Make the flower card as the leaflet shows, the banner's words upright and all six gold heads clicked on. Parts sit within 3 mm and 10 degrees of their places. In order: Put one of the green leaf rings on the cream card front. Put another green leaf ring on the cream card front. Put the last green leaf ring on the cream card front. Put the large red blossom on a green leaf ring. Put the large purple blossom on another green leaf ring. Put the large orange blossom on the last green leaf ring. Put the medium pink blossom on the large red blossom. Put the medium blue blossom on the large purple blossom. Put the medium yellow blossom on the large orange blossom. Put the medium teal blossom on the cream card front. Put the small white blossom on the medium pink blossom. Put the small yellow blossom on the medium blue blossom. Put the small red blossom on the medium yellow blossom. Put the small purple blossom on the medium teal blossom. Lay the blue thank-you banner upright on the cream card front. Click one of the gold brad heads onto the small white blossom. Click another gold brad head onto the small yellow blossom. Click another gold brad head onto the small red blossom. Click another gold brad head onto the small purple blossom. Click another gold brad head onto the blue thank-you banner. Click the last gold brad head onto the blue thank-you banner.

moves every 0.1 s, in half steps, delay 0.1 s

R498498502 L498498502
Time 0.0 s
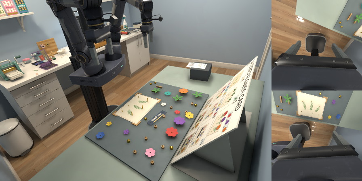C532 R458559415500600500464500407110e403495472 L512579516500600500464500407110e473498581

B504497500
B513490500
R502500500 L502500500 B525480500
B535472500
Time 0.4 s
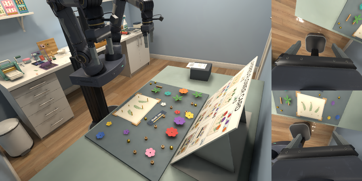C532 R459559412500600500464500407110e405495469 L513578513500600500464500407110e474498578

B543466500
B546463500
B545464500
L496498504 B540468500
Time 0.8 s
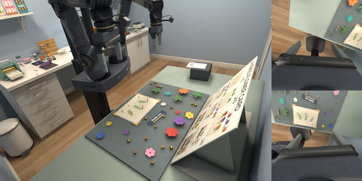C532 R472559392500600500464500407110e416495451 L525579493500600500464500407110e485498560

B531476500
B519484501
hold
hold
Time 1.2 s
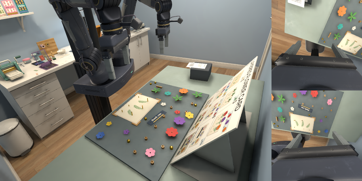C532 R479559379500600501464500407110e424495437 L533579480500600501464500407110e493498546

hold
hold
hold
hold
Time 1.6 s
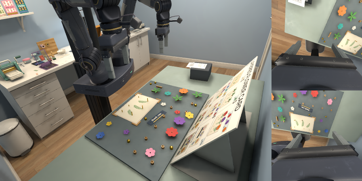C532 R479559380500600500464500407110e424495436 L532579481500600500464500407110e493498545

hold
R506504519500500500460 L510498523
R519512538500498500460 L522500544
R531528559500496500460 L534500565
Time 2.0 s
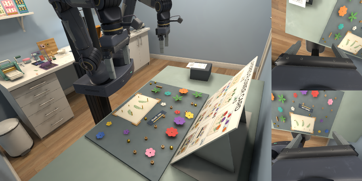C532 R480560382500600501465500407110e424495436 L534579483500600500464500407110e493498546

R538540572 L539498576
R539552578500498500468 L543498580
R539556580 L541500580
R537556576500498500500 L541500578
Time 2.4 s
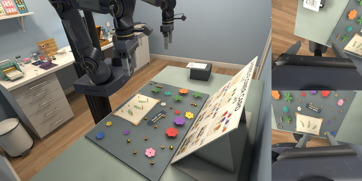C532 R488569396499600500466500406062e423495437 L542579498500600500464500407110e494497555

R538558574 L541498578
R538560574500498498500 L534498565
R538562574500496498500 L524498548
R536564571 L514500527
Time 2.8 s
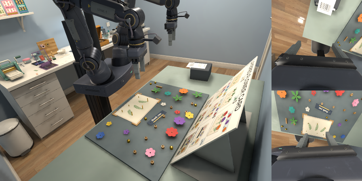C532 R496582411500600500468500405062e427495438 L550579512500600500464500407110e494497561

R536566571
R536566569500498500500
R534566567500496498500
R534570565 L498498502
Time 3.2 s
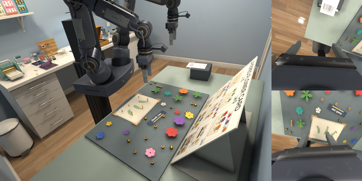C532 R504596426499600500470500405062e438495439 L552579515500600500464500407110e494497563

R533572563500498498500
R531574561500498500500
R527574555
R520564542500498500500
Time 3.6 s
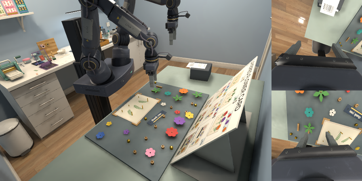C532 R511612439499600500471500404062e452499442 L552579515500600500464500407110e494497563

R512546527500498498500
R507528517500498498500
R503518508
R502508504
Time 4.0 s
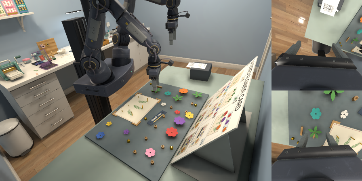C532 R514621444500600500472499404062e463502444 L552579515500600500464500407110e494497563

hold
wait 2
R498500500
hold
hold
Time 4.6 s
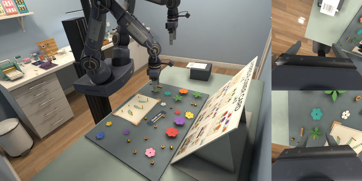C532 R514622444500600500472500404062e464503445 L552579515500600500464500407110e494497563

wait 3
R496496500 L496498502
hold
hold
L498498500
hold
R498502502
R498510504500498500500
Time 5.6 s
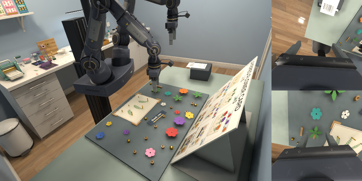C532 R514622444500600500472500404062e464503445 L551579515500600500464500407110e494497563

R495520506
R495522506
R498516502
R498512500
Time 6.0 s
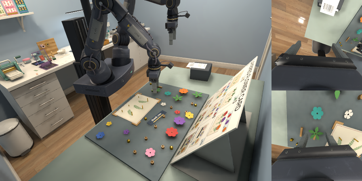C532 R514625445500600500473500404062e466504445 L551579515500600500464500407110e494497563

R500508500
hold
hold
hold
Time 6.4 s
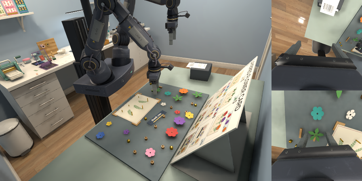C532 R514627445500600500473500404062e467505445 L551579515500600500464500407110e494497563

R498498500500500500485
hold
hold
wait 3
R498492502
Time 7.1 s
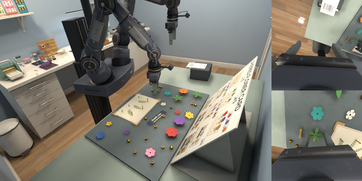C532 R514627445500600500473500404050e467505445 L551579515500600500464500407110e494497563

R498482502
R495468493500504500500
R486458481500514500500
R473458463500524500500
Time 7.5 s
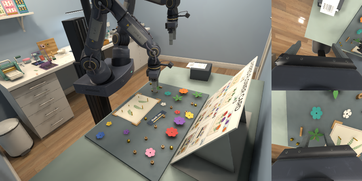C532 R513623444500600500471500404050e465504445 L551579515500600500464500407110e494497563

R462464448500526500500
R456478436500526500500
R452494431500526500500
R457506438500526500500
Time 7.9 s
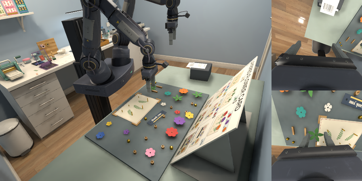C532 R506617433500600500454500411050e455500442 L551579515500600500464500407110e494497563

R466516453500526500500
R477518468500520500500
R487516483500510500500
R493510493
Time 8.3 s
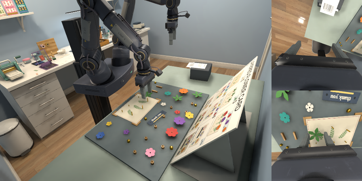C532 R499620424500600500440500420050e452500438 L551579515500600500464500407110e494497563

R496506498
R498500500498500500500
hold
hold
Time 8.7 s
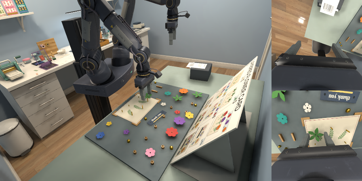C532 R499621423500600500440500420050e453500437 L551579515500600500464500407110e494497563

hold
R498502502
R500506504
R502510504
R500510502
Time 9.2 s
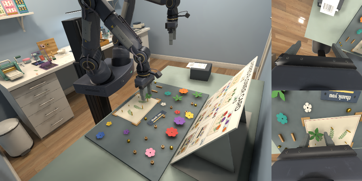C532 R499622423500600500440500420050e454500438 L551579515500600500464500407110e494497563

R500510502
R498510502
R498510502
R498512500
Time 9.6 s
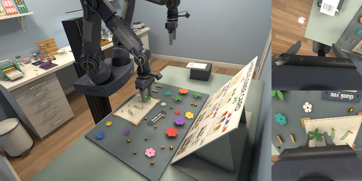C532 R499624423500600500440500420050e456501437 L551579515500600500464500407110e494497563

R500512500
R500510502
R498510502
R498510502
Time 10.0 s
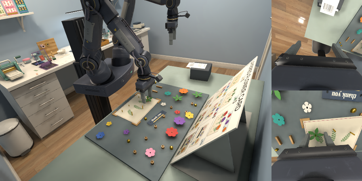C532 R499627424500600500440500420050e458503437 L551579515500600500464500407110e494497563

R498510500
R498506500
hold
hold
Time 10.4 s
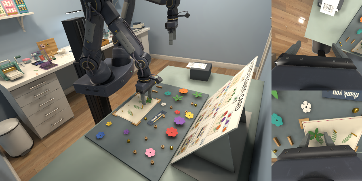C532 R499629423500600500440500420050e459504436 L551579515500600500464500407110e494497563

R500500502500500500512
hold
hold
R498498500
R498496500
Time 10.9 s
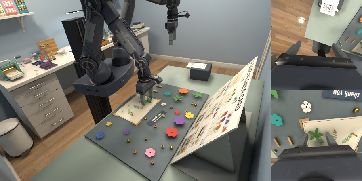C532 R499629424500600500440500420062e460504436 L551579515500600500464500407110e494497563

R498480500
R500460502
R518450500
R540454498
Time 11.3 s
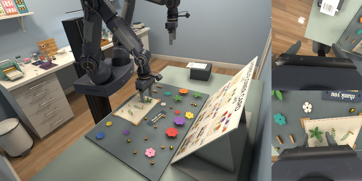C532 R500624423500600500440500420062e457502437 L551579515500600500464500407110e494497563

R567466496
R581476495500502500500
R589488494
R591494492
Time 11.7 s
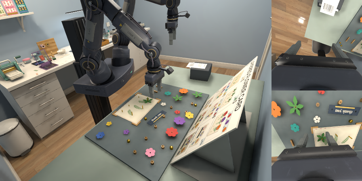C532 R514617422500600500439500420062e459503438 L551579515500600500464500407110e494497563

R591504492
R589512494
R573518496
R554520497
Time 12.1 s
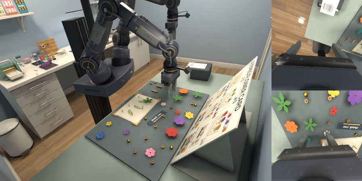C532 R533619421499600500439500421062e472511439 L551579515500600500464500407110e494497563

R530518497
R516516499
R506508501
hold
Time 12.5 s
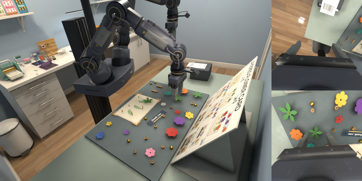C532 R539623420500600500439500421062e479517438 L551579515500600500464500407110e494497563

R498500500
hold
hold
hold
R498504502
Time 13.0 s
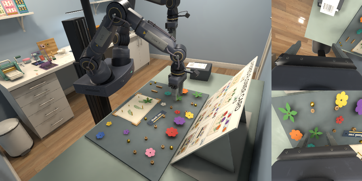C532 R539623420500600500439500421062e479517438 L551579515500600500464500407110e494497563

R496510504500498500500
R496516504
R498516502
R498512502
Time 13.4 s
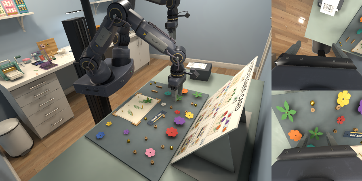C532 R539626420500600500440500420062e480518438 L551579515500600500464500407110e494497563

R500506502
R498502500
R498500500
hold
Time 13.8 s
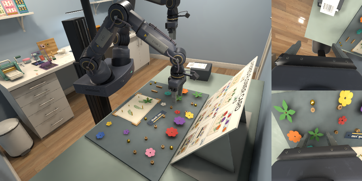C532 R539627420500600500440500420062e481519438 L551579515500600500464500407110e494497563

hold
R500498500500500500486
hold
hold
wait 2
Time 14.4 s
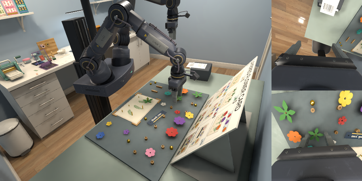C532 R539627420500600500440500420050e481519438 L551579515500600500464500407110e494497563

hold
R498492502
R498482502
R486470499500512500500
R466462493500534500500e475470514
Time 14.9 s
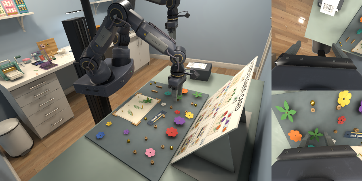C532 R539625420500600500439500420050e480518438 L551579515500600500464500407110e494497563

R445462489500552500500e462460517
R425468483500558500500e453456512
R415476480500558500500
R409482480500558500500
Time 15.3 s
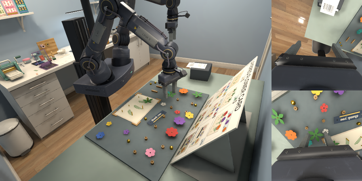C532 R527618418500600500415500447050e473510441 L551579515500600500464500407110e494497563

R409490482500558500500
R409496482500558500500
R411502480500556500500
R409508480500558500500
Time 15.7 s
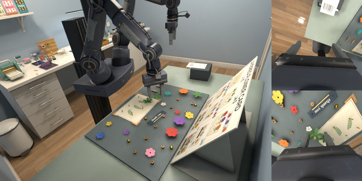C532 R509616414501600500401501486050e462503442 L551579515500600500464500407110e494497563

R421512483500558502500
R437516486500558502500
R461516492500544500500
R474514496500522500500
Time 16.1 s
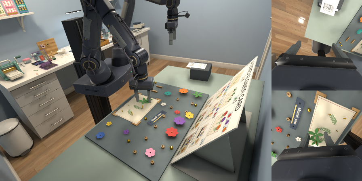C532 R494619410500600500404500527050e456500442 L551579515500600500464500407110e494497563

R486508499
hold
hold
R500500500
hold
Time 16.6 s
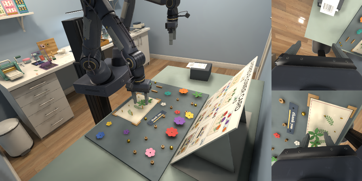C532 R491621410500600500405500532050e456500441 L551579515500600500464500407110e494497563

hold
R498498502
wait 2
R498502500500502500500
R498506500
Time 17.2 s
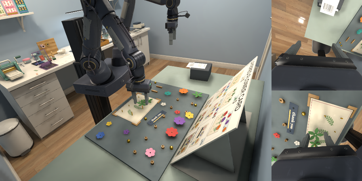C532 R491621410500600500405500532050e456500441 L551579515500600500464500407110e494497563

R498508498500502500500
R498510500
R498510500
R498510502
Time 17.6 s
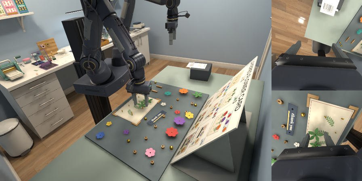C532 R491624410500600500406500533050e457501441 L551579515500600500464500407110e494497563

R498512502
R498512502
R498510500
R498510500
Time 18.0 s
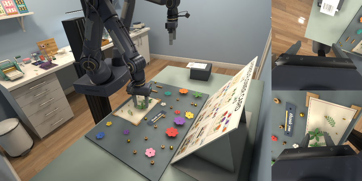C532 R491626410500600500406500533050e459502440 L551579515500600500464500407110e494497563

R498510502
R498510502
R498508500
R498504500
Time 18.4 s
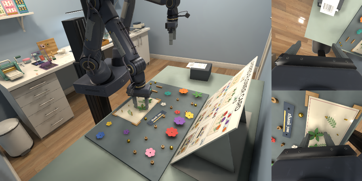C532 R491628410500600500406500533050e461503439 L551579515500600500464500407110e494497563

hold
hold
R498500502500500500512
hold
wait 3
